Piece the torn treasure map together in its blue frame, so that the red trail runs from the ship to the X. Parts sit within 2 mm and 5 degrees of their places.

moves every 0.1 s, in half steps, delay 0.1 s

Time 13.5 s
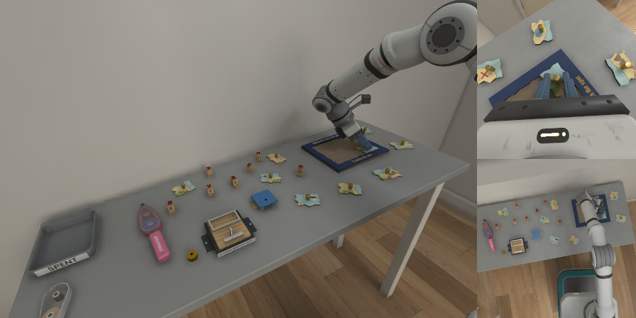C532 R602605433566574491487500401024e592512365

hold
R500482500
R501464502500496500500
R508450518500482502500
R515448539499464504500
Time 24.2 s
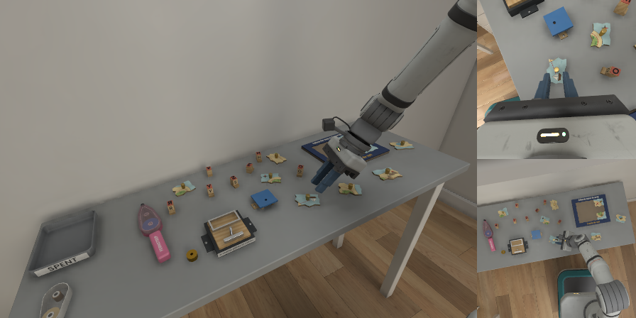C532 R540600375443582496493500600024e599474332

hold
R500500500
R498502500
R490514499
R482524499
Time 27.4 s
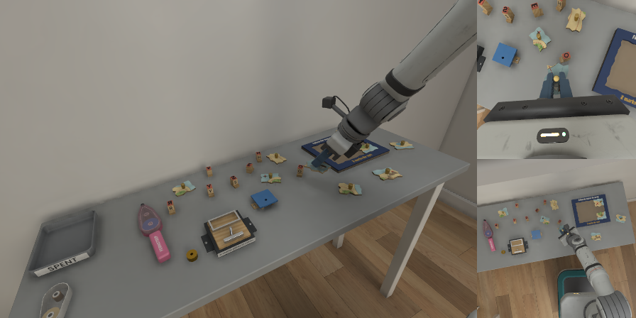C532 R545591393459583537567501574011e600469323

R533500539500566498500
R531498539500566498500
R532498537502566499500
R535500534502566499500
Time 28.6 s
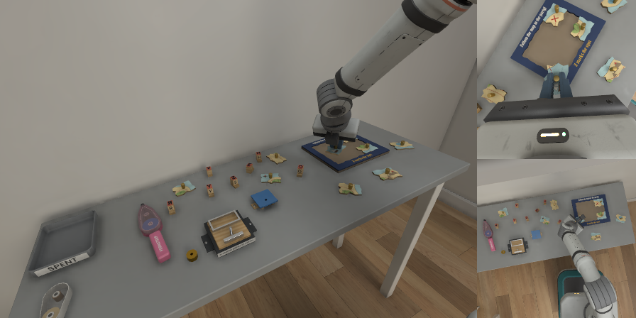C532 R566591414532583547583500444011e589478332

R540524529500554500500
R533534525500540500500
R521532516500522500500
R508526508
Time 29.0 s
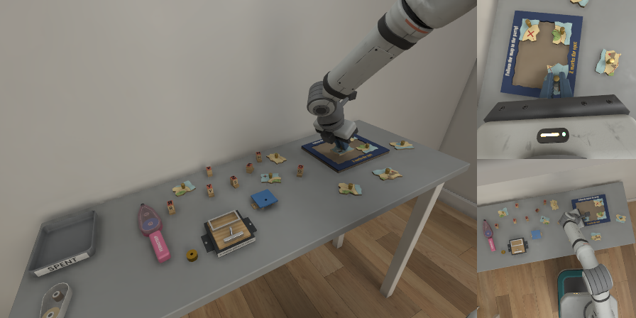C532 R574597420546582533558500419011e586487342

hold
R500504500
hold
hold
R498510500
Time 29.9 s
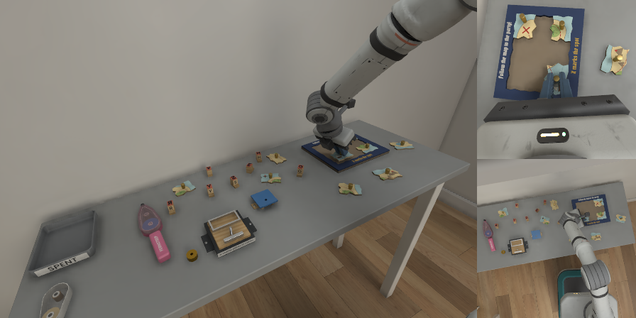C532 R574603421547582532557500418011e584491345

R498510500
R499506498
R499504496
hold
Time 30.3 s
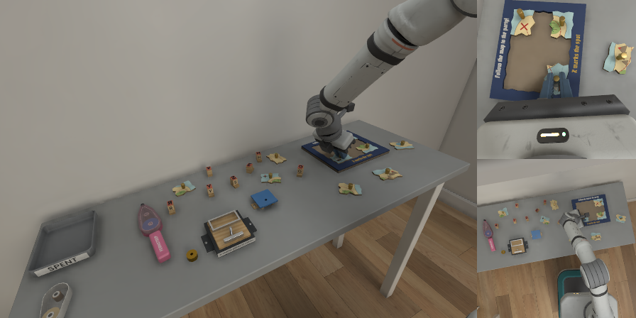C532 R574605421546582532557500418011e584492346

R500502498
hold
hold
R500502498500500500513
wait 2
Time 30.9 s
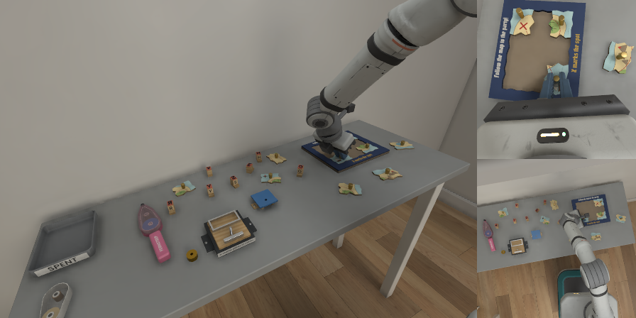C532 R574605420546582533557500418011e584492346

hold
hold
hold
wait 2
R500484500
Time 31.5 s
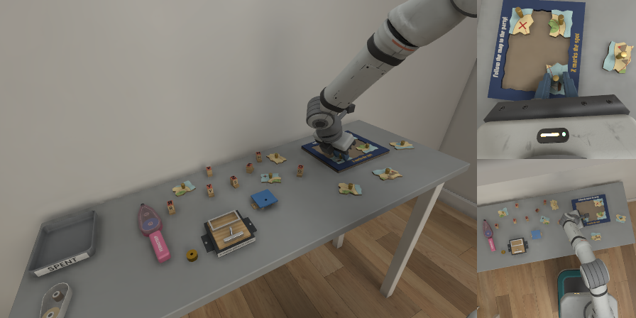C532 R574606420546582532557500418024e584492346

R499468498
R497450487500492500500
R493444471500480500500
R490452450502462500500
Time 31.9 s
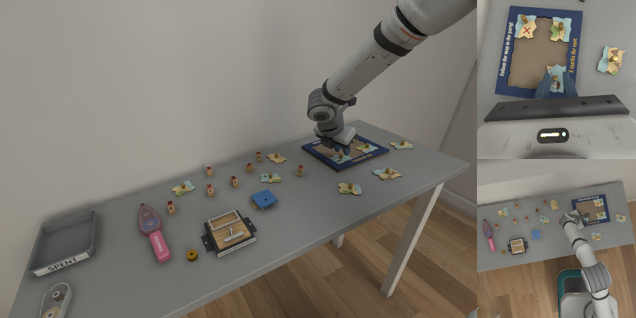C532 R574598419545582534561500420024e585488343

R488468435502446500500
R485484428500438500500
R485494428500438500500
R488500427500438500500
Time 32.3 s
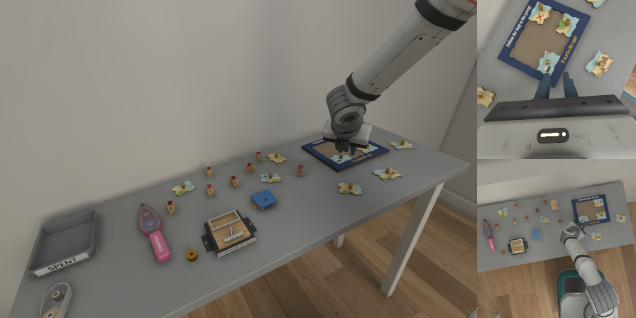C532 R571593407531582548583501444024e591476329

R488500425500438500500
R488504418498440500500
R489510415496446499500
R492520426496460501500
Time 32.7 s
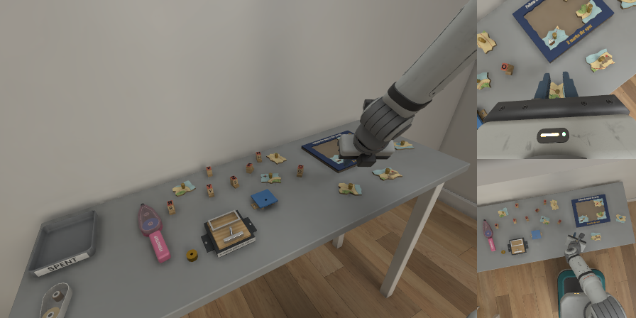C532 R568593389505582557600500491024e597468318

R496528443496474501500
R497530472498488500500
R498526493
R499514504
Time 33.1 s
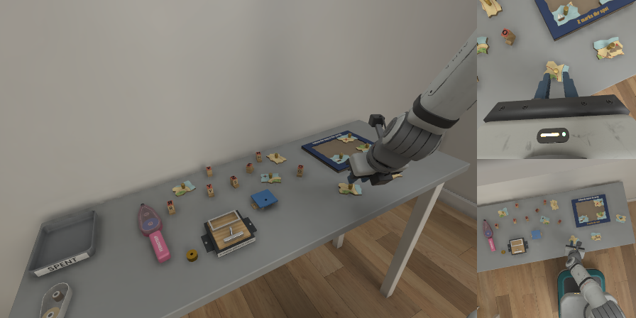C532 R567598379496583556600500507024e598466315

hold
R502500500
hold
R500500500
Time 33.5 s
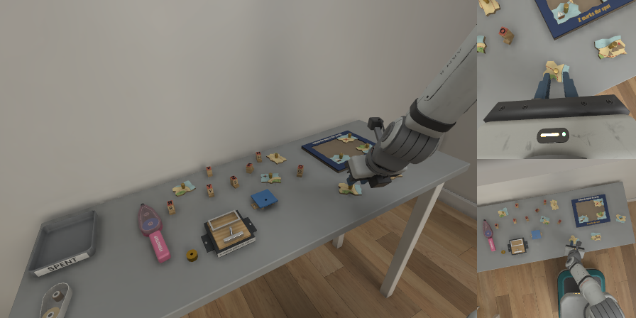C532 R567600379496583556600500507024e596467316

R500500502
R498512510
R497526518
R497530520
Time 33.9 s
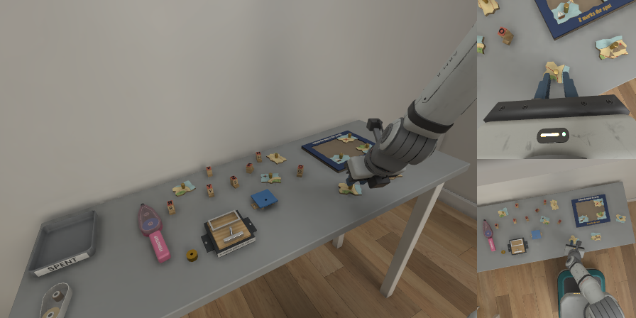C532 R567601380496583556600500507024e596468317

R497526518
R498520514
R499516510
hold
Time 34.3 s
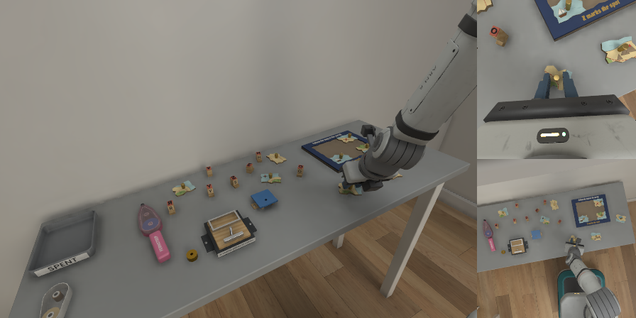C532 R567607384497583555600500506024e592472323

hold
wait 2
R500500500500500500476
hold
hold
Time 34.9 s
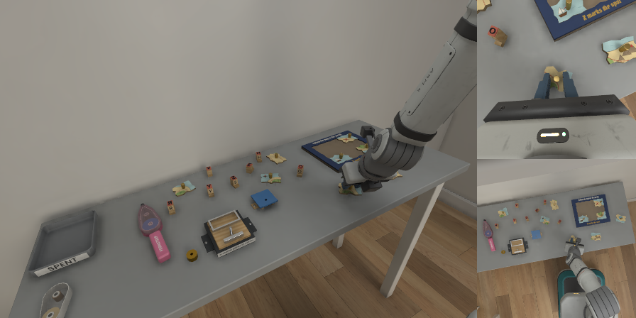C532 R567607384496583556600500507024e591473324

hold
hold
hold
hold
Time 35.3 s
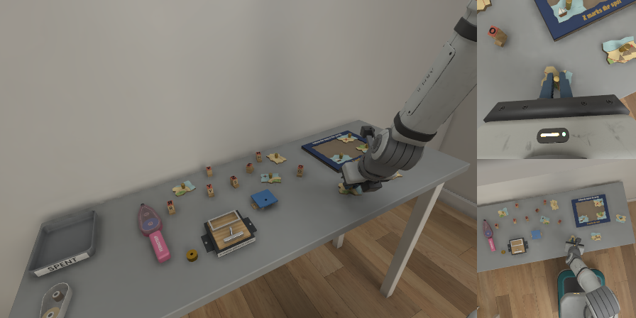C532 R567607384496583556600500507011e591473324

hold
R500484500
R500468502
R502450509500496500500
R505440520500492500500
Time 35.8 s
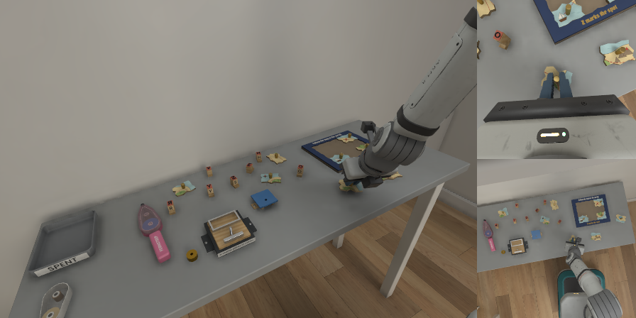C532 R567603384496583556600500507011e593471322

R514440541500486500500
R522450561500480500500
R530472578498478500500
R534488585498478500500
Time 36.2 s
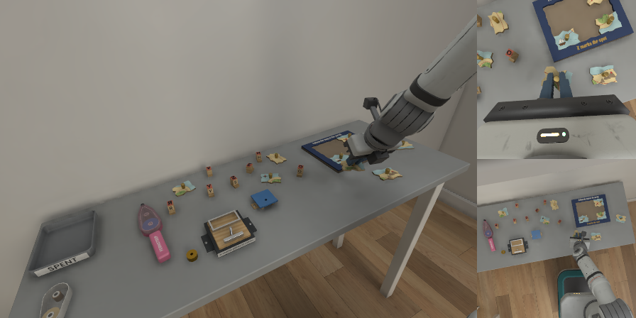C532 R570592394490583555598500518011e603466318

R537496588498476500500
R537498590498472500500
R539500588500470500500
R541500589500468500500
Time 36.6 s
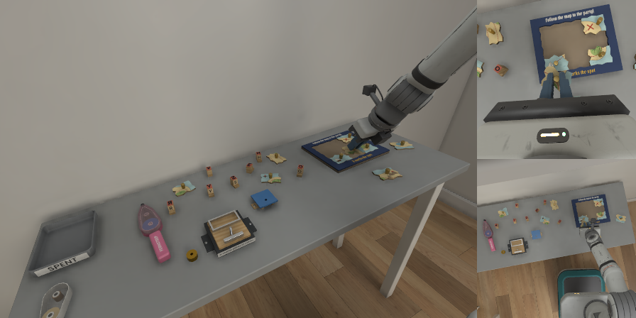C532 R578592413480584550593500536011e609469327

R544498588502466500500
R548498589501466502500
R549502585503468503500
R550512581504472501500
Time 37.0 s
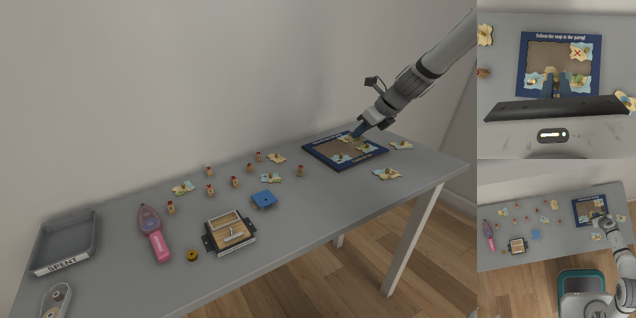C532 R586592429470584545583500555011e616475339

R539524564504478501500
R530534545502486500500
R515532522
R506526508500498500500
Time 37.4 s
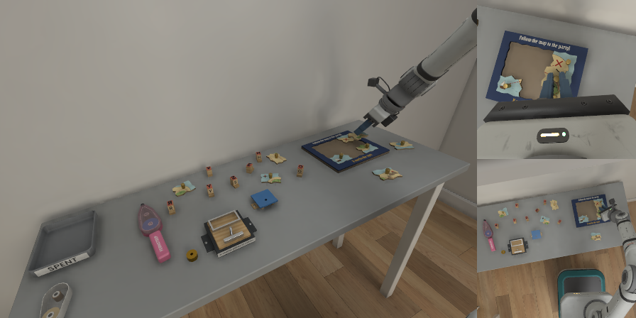C532 R595597443462583541573500569011e622484351

R500514500
hold
hold
hold
hold
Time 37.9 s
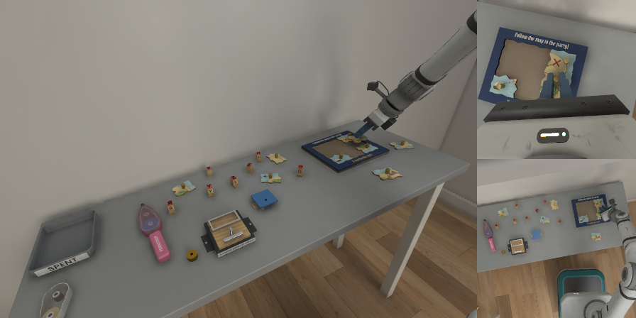C532 R595600444462583541572500569011e622486353

R499508498
R499518498
R500520500
R500516500
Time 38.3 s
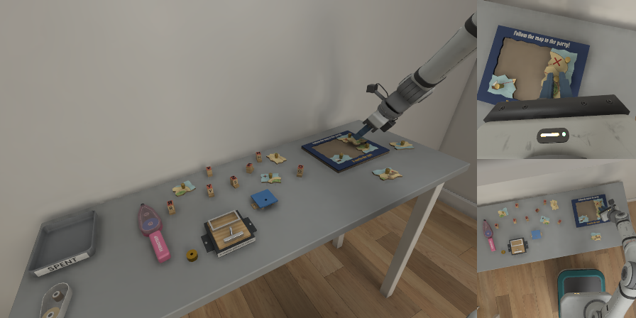C532 R595601443462583541572500569011e622487354

R500512500
R500510500
R500508500
R502504500
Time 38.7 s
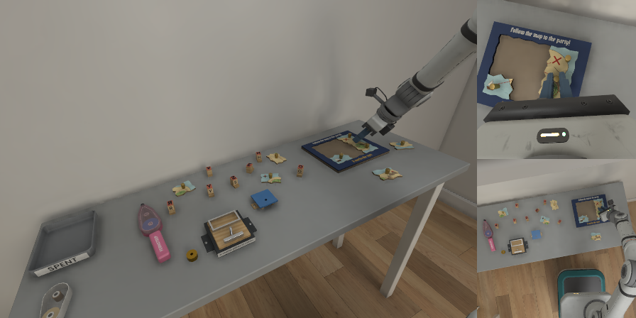C532 R595605443462583541572500569011e622488356

R502502500
R502502500
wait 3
R502500500500500500513
hold
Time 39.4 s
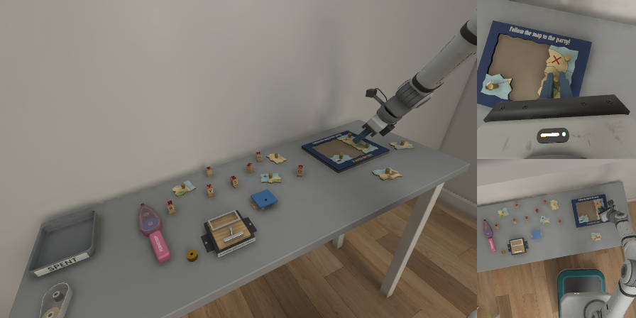C532 R595605444461583541572500569011e622489356

hold
R500500500
hold
hold
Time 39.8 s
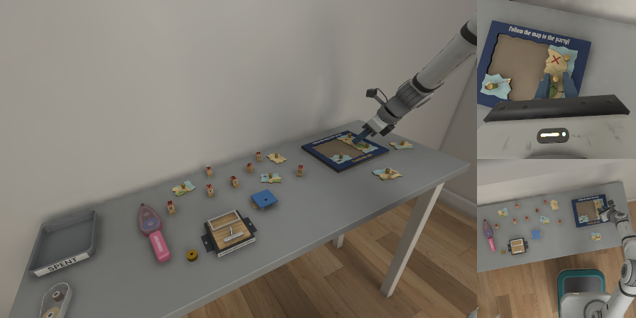C532 R596605444461583541572500569024e622489356

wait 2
R500486498
R502470499
R516450496500504500500
R533444492502508500500
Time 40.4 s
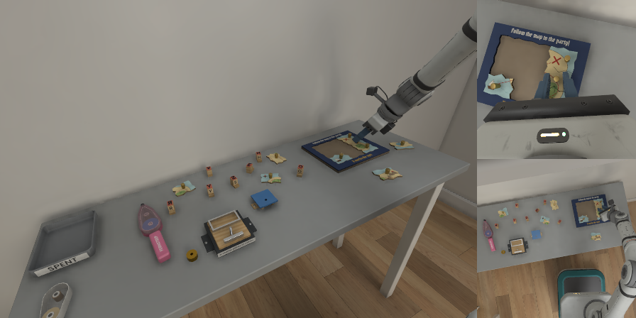C532 R595604443461583541572500569024e622487355

R560454484502514500500
R584470478501520502500
R595486475501526502500
R598496471502528500500
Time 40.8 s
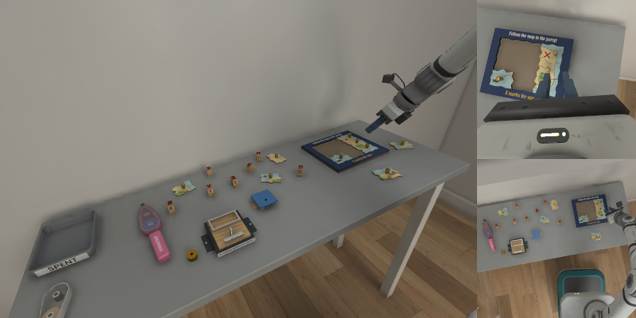C532 R607593441465582545579500562024e627480347

R597504469502528500500
R595510468500526500500
R577520472500520500500
R555530479500514500500
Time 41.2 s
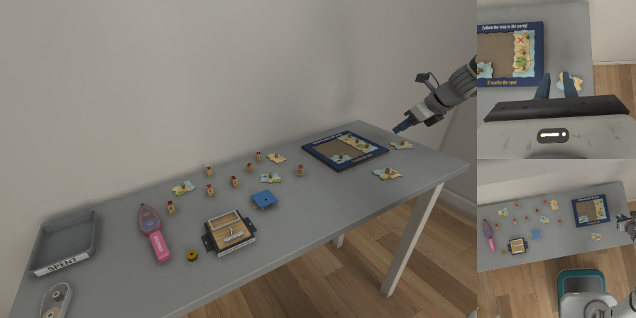C532 R627594434474581552589500545024e634477342

R529532491
R510524502
R499512504
hold
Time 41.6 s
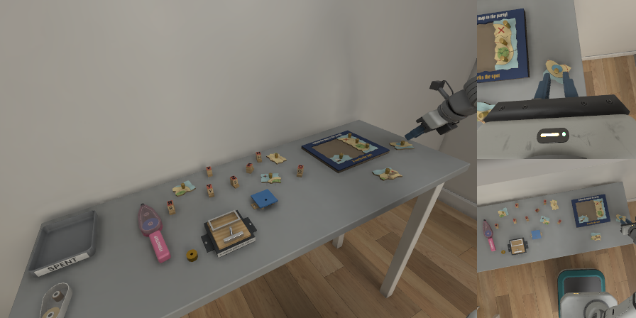C532 R635599432477581554592500540024e638479344

hold
hold
R496512507
R494524517
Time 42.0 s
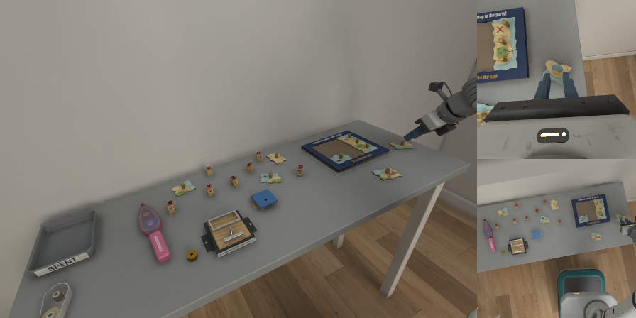C532 R634600432477581554592500540024e638479344

R491532520
R492528516
R495518513
R496512509
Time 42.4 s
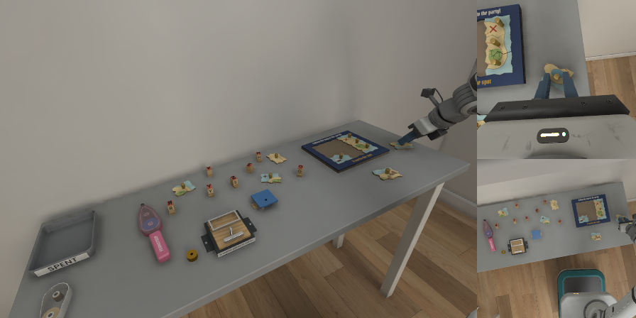C532 R633606436477581554592500540024e637483349

R499506504
R500502500
hold
hold
R500500500500500500476
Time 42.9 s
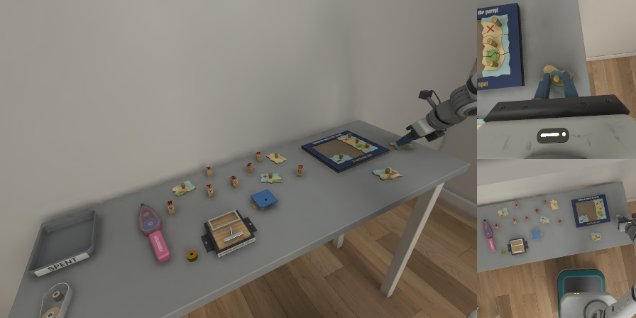C532 R633607437477581554592500540024e637485351

hold
hold
hold
hold
hold
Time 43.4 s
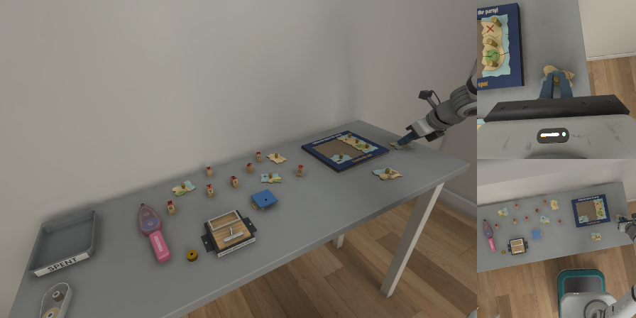C532 R633607437477581554592500540011e637485351

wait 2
R500482500
R496464499
R482444497
R464436495500496500500
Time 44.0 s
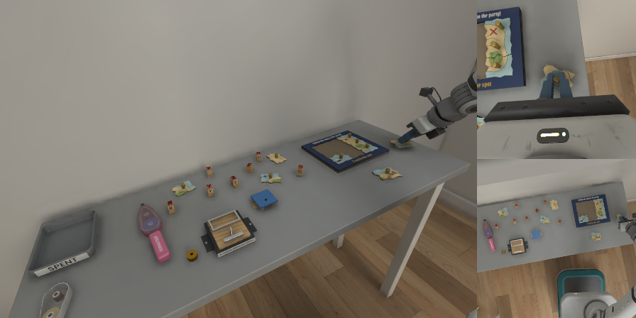C532 R633605437477581554592500540011e637483349

R434444491500484500500
R407462484500474500500
R391482481500470500500
R386494477500466500500
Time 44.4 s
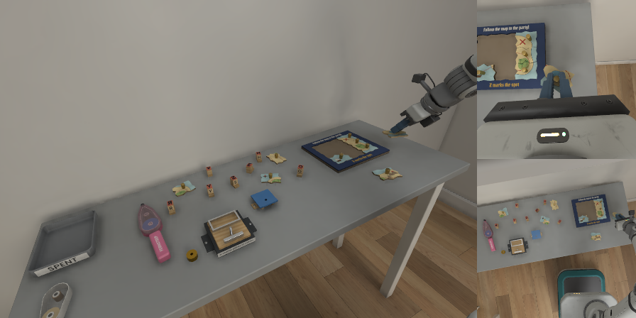C532 R620593435472581551587500548011e631477342

R385502475500464502500
R389508474500464502500
R407518476500470502500
R431530480500478500500
